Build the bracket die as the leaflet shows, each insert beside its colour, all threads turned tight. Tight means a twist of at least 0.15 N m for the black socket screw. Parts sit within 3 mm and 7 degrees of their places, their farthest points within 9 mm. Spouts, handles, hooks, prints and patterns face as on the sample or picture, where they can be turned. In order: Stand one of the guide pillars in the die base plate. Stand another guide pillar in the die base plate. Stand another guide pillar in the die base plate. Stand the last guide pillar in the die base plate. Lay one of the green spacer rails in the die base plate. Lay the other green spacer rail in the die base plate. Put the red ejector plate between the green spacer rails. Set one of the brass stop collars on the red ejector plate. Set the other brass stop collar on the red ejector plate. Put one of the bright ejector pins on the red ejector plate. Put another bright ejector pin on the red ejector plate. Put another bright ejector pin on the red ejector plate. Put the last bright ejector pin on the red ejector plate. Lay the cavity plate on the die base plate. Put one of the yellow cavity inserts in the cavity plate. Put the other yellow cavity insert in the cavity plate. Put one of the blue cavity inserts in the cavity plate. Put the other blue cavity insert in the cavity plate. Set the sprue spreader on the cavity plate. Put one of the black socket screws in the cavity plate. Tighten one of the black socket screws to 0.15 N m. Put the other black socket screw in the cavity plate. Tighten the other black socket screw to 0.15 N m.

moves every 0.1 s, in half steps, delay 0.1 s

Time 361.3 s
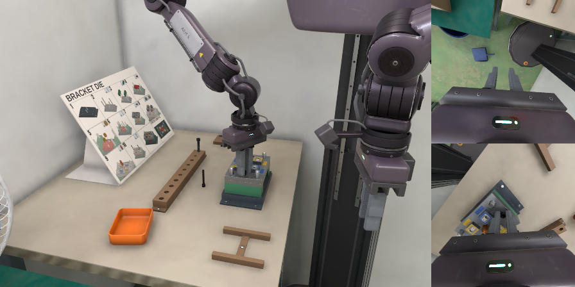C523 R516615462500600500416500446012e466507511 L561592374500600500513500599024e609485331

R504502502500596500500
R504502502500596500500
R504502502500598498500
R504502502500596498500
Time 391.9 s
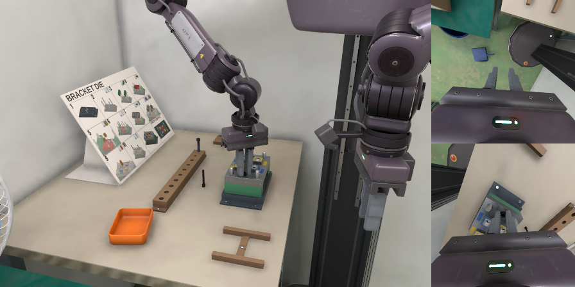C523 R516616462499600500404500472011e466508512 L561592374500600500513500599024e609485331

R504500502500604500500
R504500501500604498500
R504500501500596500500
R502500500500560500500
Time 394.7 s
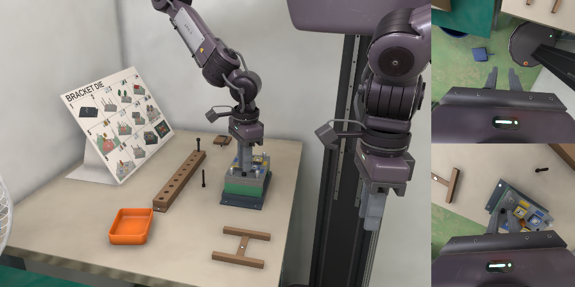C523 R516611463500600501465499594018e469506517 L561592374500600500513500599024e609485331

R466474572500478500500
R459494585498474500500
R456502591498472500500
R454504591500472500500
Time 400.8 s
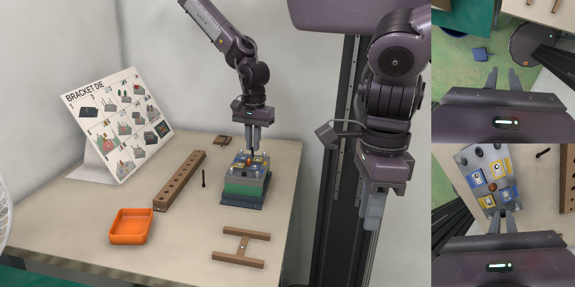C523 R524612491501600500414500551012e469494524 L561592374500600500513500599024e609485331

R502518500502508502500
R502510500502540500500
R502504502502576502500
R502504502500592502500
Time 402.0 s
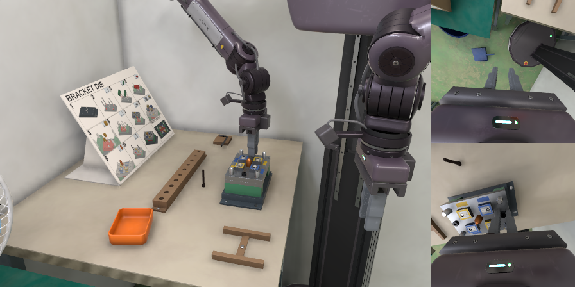C523 R524615491500600500542500591012e472497526 L561592374500600500513500599024e609485331

hold
R502500502
hold
hold
hold
R502500500
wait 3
R502502502500498500510
R501502504500488500505
R502500502500450500500
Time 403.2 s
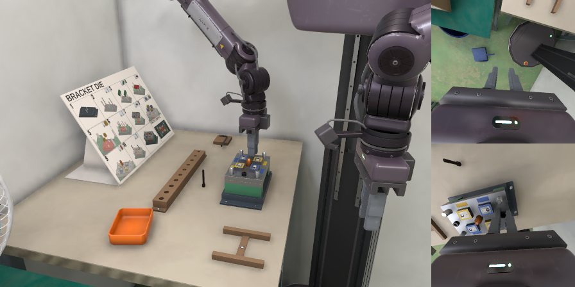C523 R524615491500600500540500592012e472496526 L561592374500600500513500599024e609485331

R502498502500408500500
R504496501500390500500
R504498499500386502500
R504498499498388502500
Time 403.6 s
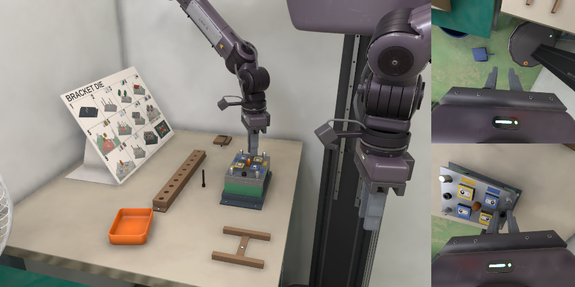C523 R524615491500600501474500597017e471496525 L561592374500600500513500599024e609485331

R504498501500388500500
R502500502500386500500
R502500502500386500500
R502500500498388500500
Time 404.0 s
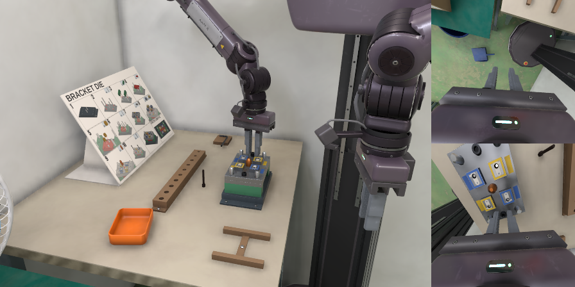C523 R524615491500600500410500543017e471497525 L561592374500600500513500599024e609485331

R502498500498386500500
R502498502500386502500
R502500500500388502500
R504500501500388500500
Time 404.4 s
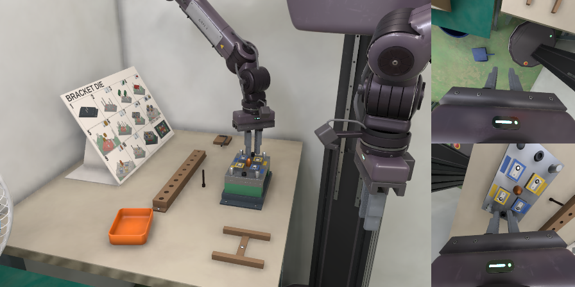C523 R524615491500600500409500459017e471497524 L561592374500600500513500599024e609485331

R502500500500386500500
R502498500498386500500
R502498500498388500500
R502500500500388502500
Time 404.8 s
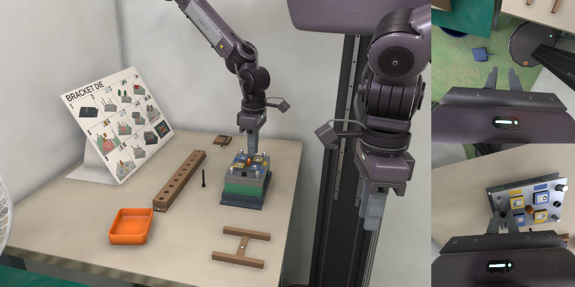C523 R524615491500600500472500404017e470497524 L561592374500600500513500599024e609485331

R504500502500386502500
R504500501498386500500
R502500500498388500500
R502498500500388500500
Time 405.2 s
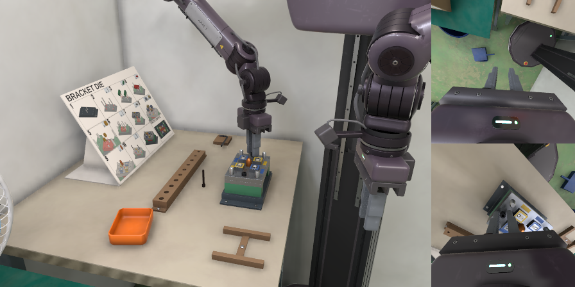C523 R524615491500600500555499416017e470497523 L561592374500600500513500599024e609485331

R502498500500388500500
R502500502498386500500
R502500502498394500483e495502491
R504498501500432500500
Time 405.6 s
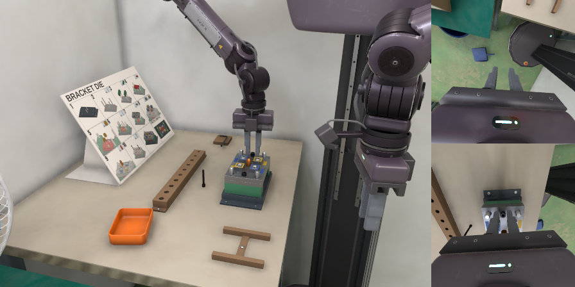C523 R524615491501600500599499487017e469497523 L561592374500600500513500599024e609485331

R502498498500480500500
R504500502500540500500
R504500502500590500500
R504500501502612500500
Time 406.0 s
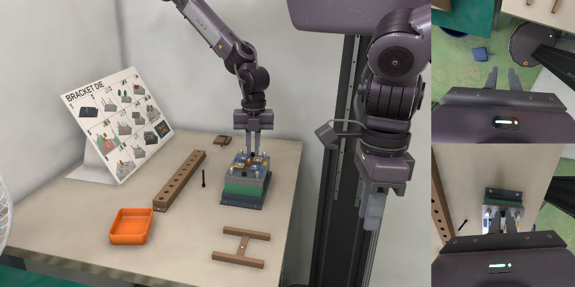C523 R524615491501600500599499483011e469497522 L561592374500600500513500599024e609485331

R504500501502614500500
R504500501500614500500
R504500501500616500500
R504500501502616500500
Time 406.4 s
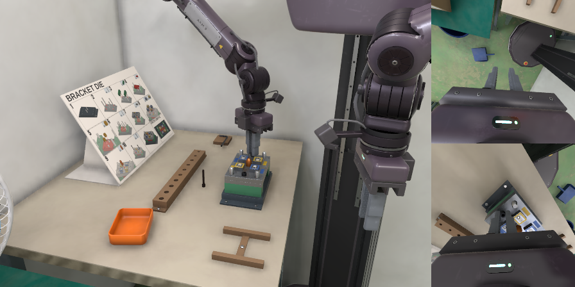C523 R524615491500600500551499414011e469497523 L561592374500600500513500599024e609485331

R504500501502616500500
R504500501500614500500
R504500501500614500500
R504500501502616500500
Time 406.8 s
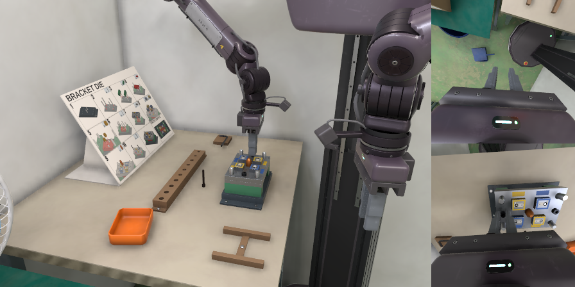C523 R524615491500600499466499406011e470497524 L561592374500600500513500599024e609485331

R504500501502616500500
R504500501500614500500
R504500501500614500500
R504500501500616498500
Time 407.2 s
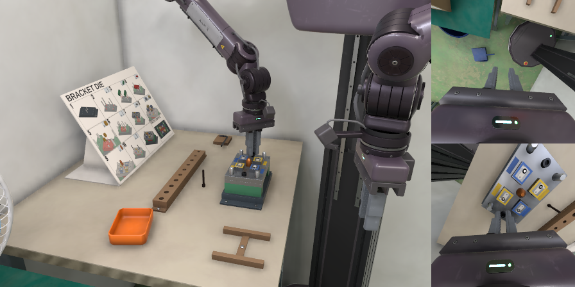C523 R524615491499600500406499467011e471497524 L561592374500600500513500599024e609485331

R504500501500614498500
R504500501500614500500
R504500501500616500500
R504500501500616500500e496500498
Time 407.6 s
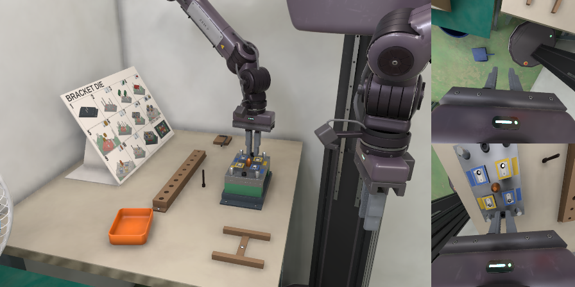C523 R524615491499600500414500551011e472497525 L561592374500600500513500599024e609485331

R504500501500616500500
R504500501500616498500
R504500501500614498500
R504500501502614500500
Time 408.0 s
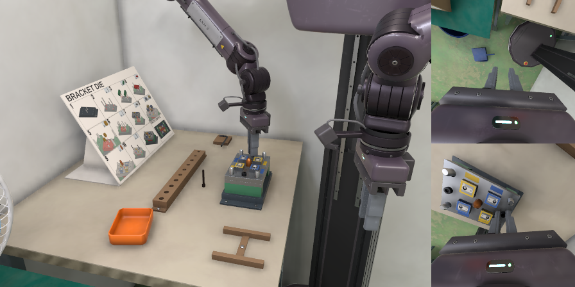C523 R524615491500600500485500599011e472497525 L561592374500600500513500599024e609485331

R504500501502608500510
R504500501500568500507
R504500501500526500500
R502500502500506500500
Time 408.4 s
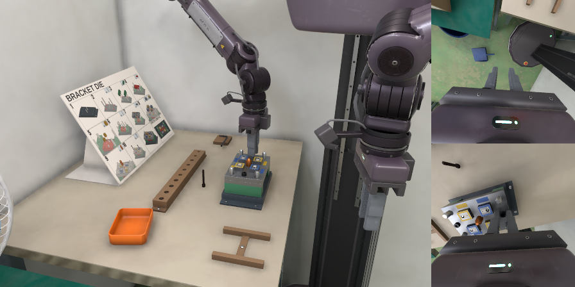C523 R524615491500600500546500589020e472497526 L561592374500600500513500599024e609485331

hold
hold
R502500500500500500500
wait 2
R502498500500452500500
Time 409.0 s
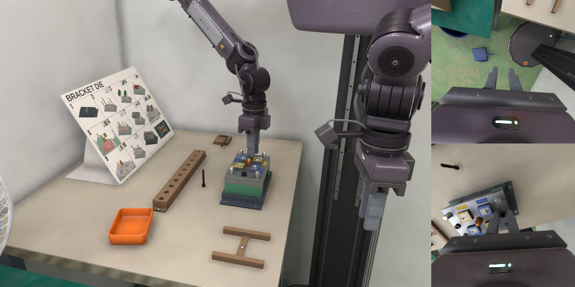C523 R524615491500600500547500588018e472497526 L561592374500600500513500599024e609485331

R502496500500404500500
R502498500498388500500
R502500500498386500500
R502500502500386502500
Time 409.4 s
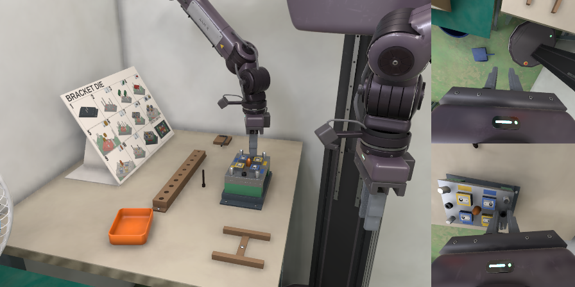C523 R524615491500600500492500600018e472497526 L561592374500600500513500599024e609485331

R502498500500386502500
R504498501500386500500
R502500500500388500500
R502500502498388500500
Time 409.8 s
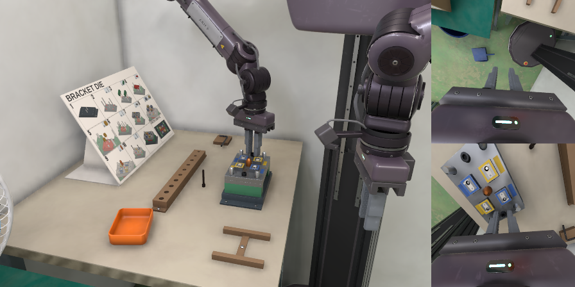C523 R524615491500600500419500558018e471497525 L561592374500600500513500599024e609485331

R502498502498386500500
R502498500500386500500
R504500501500386500500
R502500500498386502500
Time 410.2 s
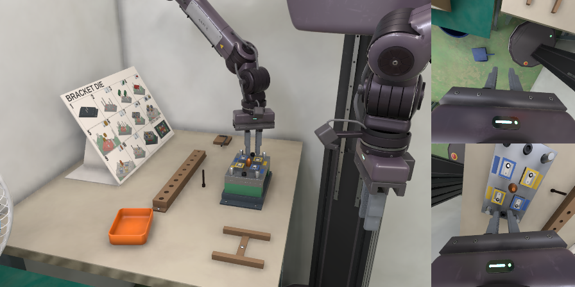C523 R524615491500600500403500476018e471497524 L561592374500600500513500599024e609485331

R502500500498386502500
R504500501500388500500
R502498500500388500500
R502498500500386500500
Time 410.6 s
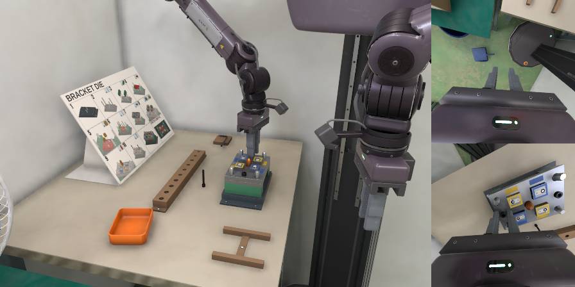C523 R524615491500600500455500410018e470497524 L561592374500600500513500599024e609485331

R502500500498386500500
R504500501498386500500
R502498502498388502500e493502491
R502498500498388502500
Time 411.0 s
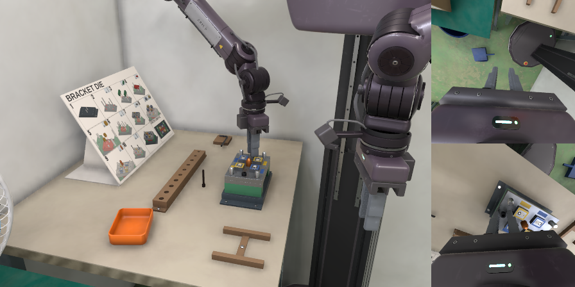C523 R524615491501600500540500408018e470497523 L561592374500600500513500599024e609485331

R502500500500386500500
R504500501500386500500
R502498500498394500483
R502498502500430500500
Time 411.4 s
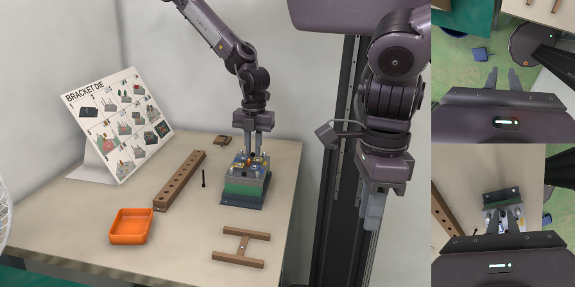C523 R524615491500600500596500471018e469497522 L561592374500600500513500599024e609485331

R502500502500478500500
R504500501500540500500
R504500501500590500500
R504500501500610500500
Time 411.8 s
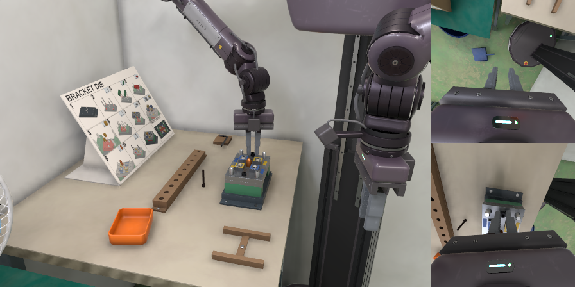C523 R524615491501600500599499487011e469497522 L561592374500600500513500599024e609485331

R504500501502614500500
R502500500502614500500
R502500500500614500500
R502500500500614500500
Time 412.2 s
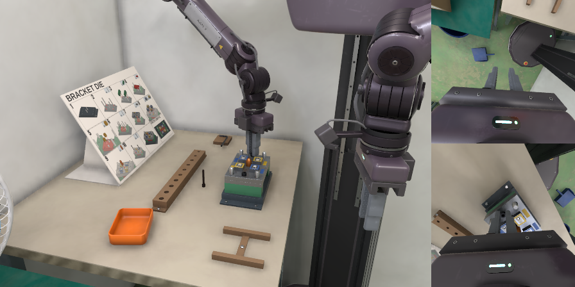C523 R524615491500600500556500417011e469497523 L561592374500600500513500599024e609485331

R502500500502614500500
R502500500502614500500
R502500500502612500500
R502500502500614500500
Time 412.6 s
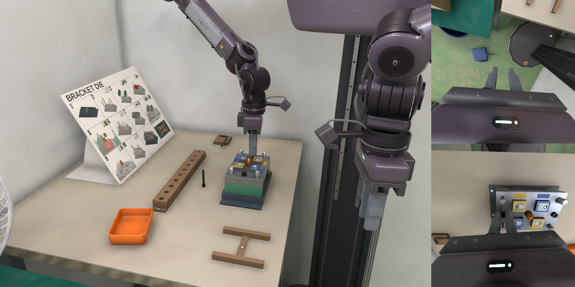C523 R524615491500600500472500404011e470497524 L561592374500600500513500599024e609485331

R502500502500614500500
R502500502502614500500
R502500502502614500500
R504500502502614500500
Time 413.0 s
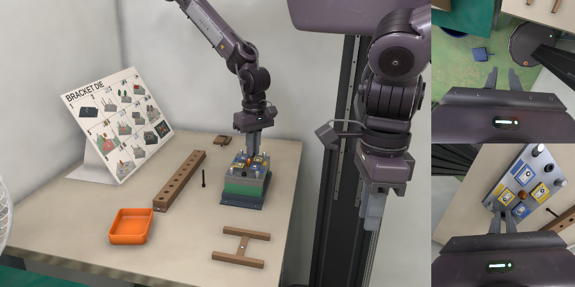C523 R524615491500600500409499459011e471497524 L561592374500600500513500599024e609485331

R504500502500614500500
R504500502500614498500
R504500502500612498500
R504500502500614500500
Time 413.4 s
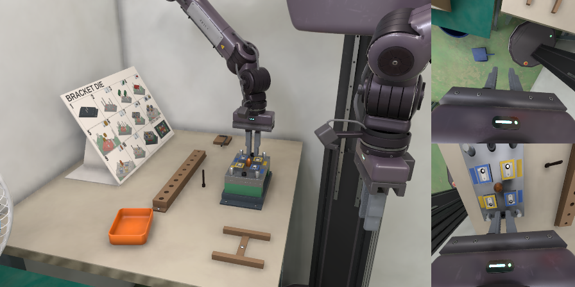C523 R524615491500600500410500543011e472497525 L561592374500600500513500599024e609485331

R504500502502614500500e496500498
R504500502502614498500
R504500502500614498500
R504500501500614500500
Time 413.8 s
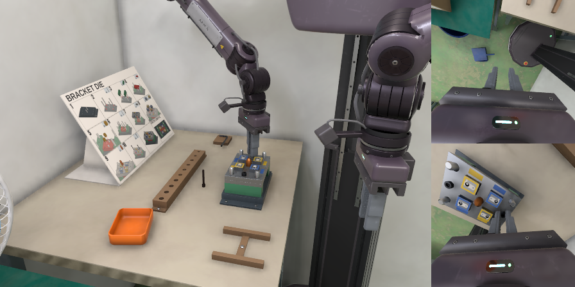C523 R524615491500600500475500597011e471497525 L561592374500600500513500599024e609485331

R504500501502606500510
R504500501500566500507
R504500501500526500500
hold
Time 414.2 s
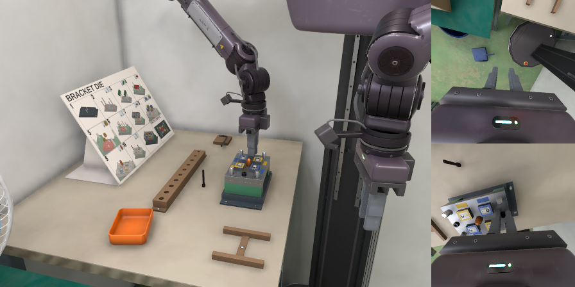C523 R524615491500600500545500590011e472497526 L561592374500600500513500599024e609485331

hold
hold
hold
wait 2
R502498500500452500500
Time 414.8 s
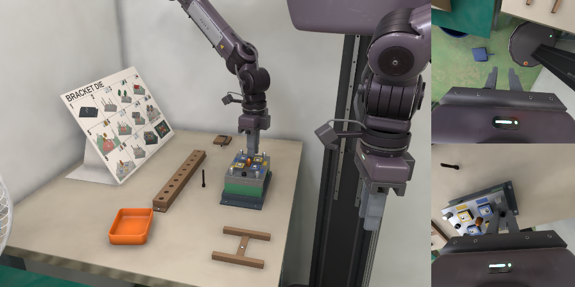C523 R524615491500600500547499588018e472497526 L561592374500600500513500599024e609485331

R502498500498404500500
R502498500498388500500
R502500502500386502500
R504500502500386502500
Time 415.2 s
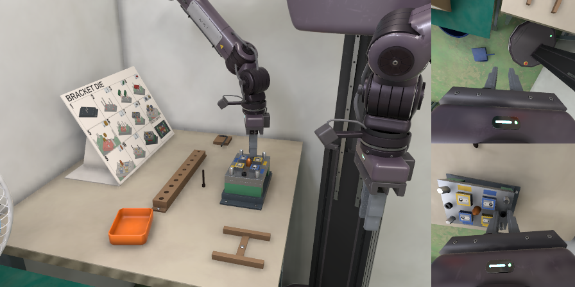C523 R524615491500600500492500600018e472497526 L561592374500600500513500599024e609485331

R502500500498386500500
R502498500500388500500
R502498500500388500500
R504500501500386500500
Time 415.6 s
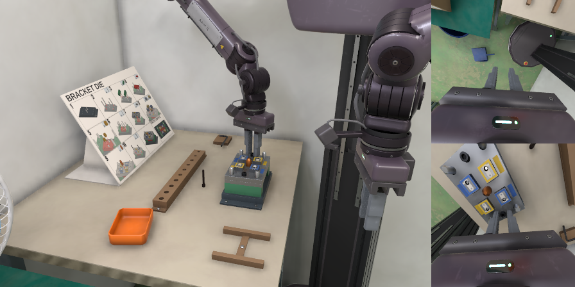C523 R524615491500600500419500558018e471497525 L561592374500600500513500599024e609485331

R502500502498386500500
R502498500498386500500
R504498501500386502500
R502500498500388502500
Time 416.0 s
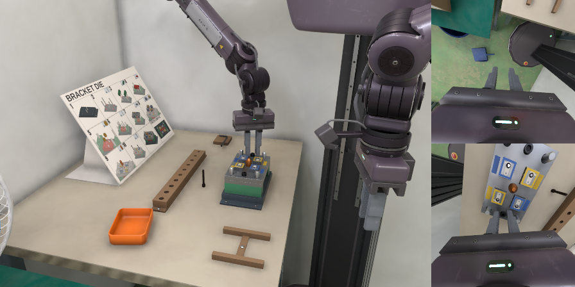C523 R524615491500600500403500475018e471497524 L561592374500600500513500599024e609485331

R502500500500386500500
R502500502498386500500
R502498502498386500500
R502498502500386500500
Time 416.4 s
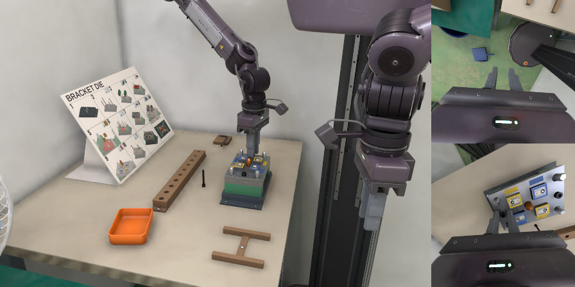C523 R524615491500600500456500410018e470497524 L561592374500600500513500599024e609485331

R504500501500388500500
R504500501498388500500
R502500498498386502500e493504491
R502498500498386502500
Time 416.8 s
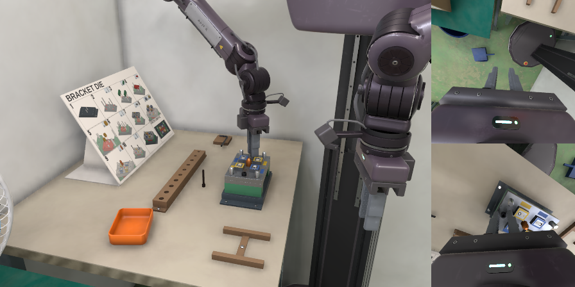C523 R524615491501600500540500408018e470497523 L561592374500600500513500599024e609485331

R502498500498388500500
R502500502500388500500
R502500500500394500483
R504498501500430500500
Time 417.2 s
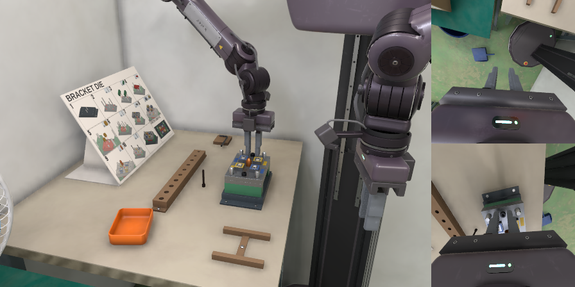C523 R524615491500600500596500471018e469497522 L561592374500600500513500599024e609485331

R504498501500478500500
R502500500500540500500
R504500501500590500500
R504500501500610500500
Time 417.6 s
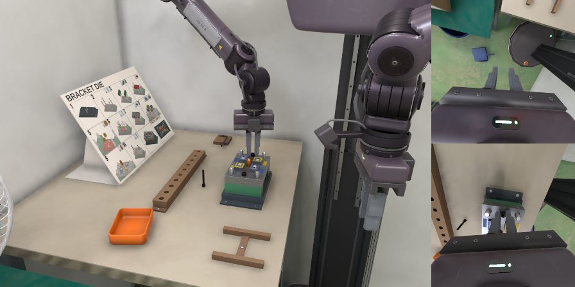C523 R524615491500600500599500488011e469497522 L561592374500600500513500599024e609485331

R504500501500614500500
R504500501500614500500
R504500501502614500500
R504500501502614500500
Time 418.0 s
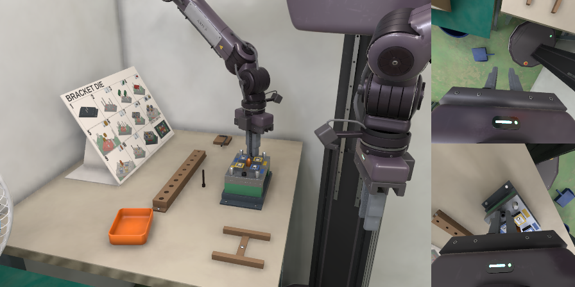C523 R524615491500600499556499417011e469497523 L561592374500600500513500599024e609485331

R504500501500614500500
R504500501500614500500
R504500501500614500500
R504500501500612500500
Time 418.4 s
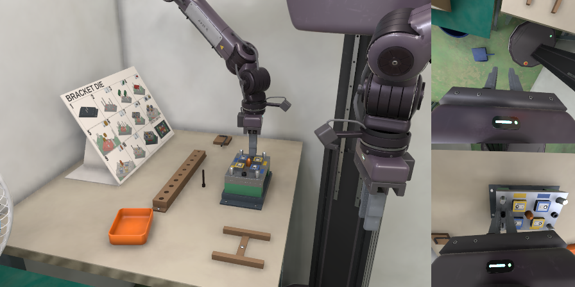C523 R524615491500600500472500404011e470497524 L561592374500600500513500599024e609485331

R504500502500612498500
R504500502500614498500
R504500502502614500500
R504500502502614500500
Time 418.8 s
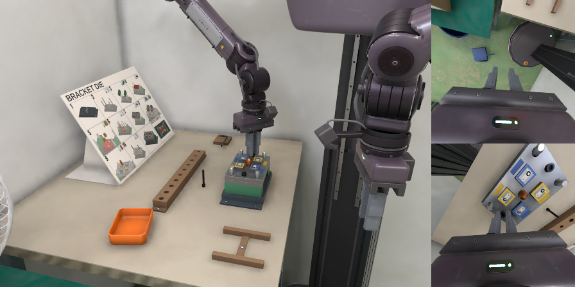C523 R524615491500600499409500459011e471497524 L561592374500600500513500599024e609485331

R504500502502614498500
R504500502500614498500
R504500502500612500500e496500498
R504500502502612500500
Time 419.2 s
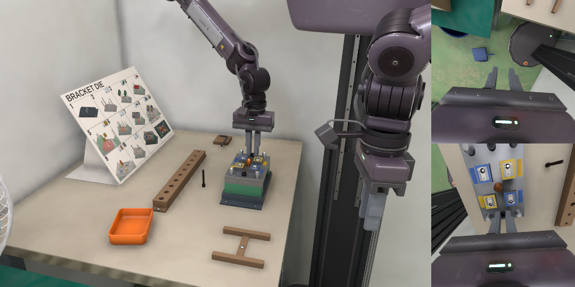C523 R524615491500600500410500543011e472497525 L561592374500600500513500599024e609485331

R504500502502614498500
R504500502500614500500
R504500501500614500500
R504500501500614500500
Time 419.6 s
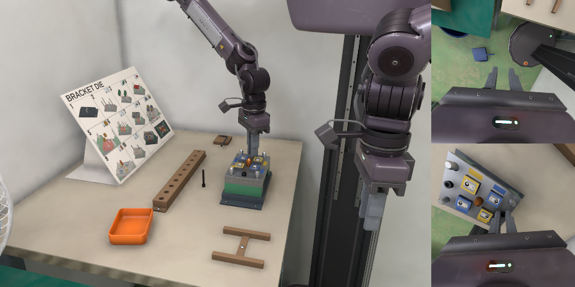C523 R524615491500600500475500597011e472497525 L561592374500600500513500599024e609485331

R504500501500606500510
R504500501500566500507
R504500501500526500500
hold
